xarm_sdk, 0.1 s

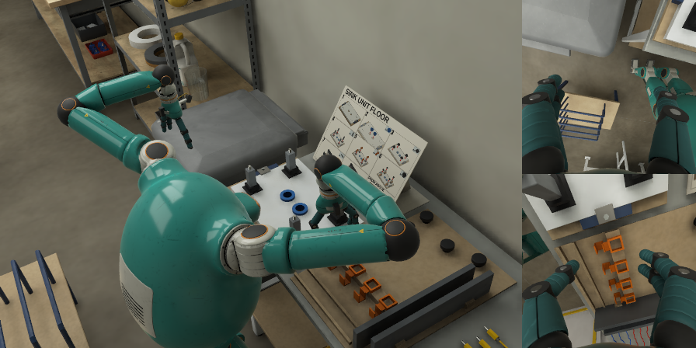R 336 -190 1009, 7 -2 -100, 91 -40 7, 86, tips 0 -52 145, 12 51 147, -12 51 147. L 221 454 1076, 0 0 -100, 0 -100 0, 126, tips 0 75 145, 12 -74 147, -12 -74 147. Base. Camera -445 -988 2158, 44 63 -64, 77 -63 -9
right.set_servo_cartesian([336.1, -189.7, 1009.1, 175.8, -0.5, 66.6])
right.set_gripper_position(578)
right.move_thumb(0.0, -52.1, 145.2)
right.move_index(11.5, 50.6, 146.8)
right.move_middle(-11.5, 50.9, 146.7)
left.set_servo_cartesian([221.0, 454.1, 1075.7, 179.9, 0.0, 0.0])
left.set_gripper_position(850)
left.move_thumb(0.0, 75.1, 145.4)
left.move_index(11.5, -74.1, 146.5)
left.move_middle(-11.5, -74.1, 146.5)
base.move(0.0, 0.0, 0.0)

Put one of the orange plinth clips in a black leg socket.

right.set_servo_cartesian([338.4, -198.9, 980.7, 175.4, 0.6, 78.8])
right.move_thumb(0.0, -52.3, 145.2)
right.move_index(11.5, 50.4, 146.4)
right.move_middle(-11.5, 51.4, 146.4)
left.set_servo_cartesian([221.1, 453.9, 1075.6, 180.0, 0.0, 0.0])
base.move(0.1, -0.2, 0.0)
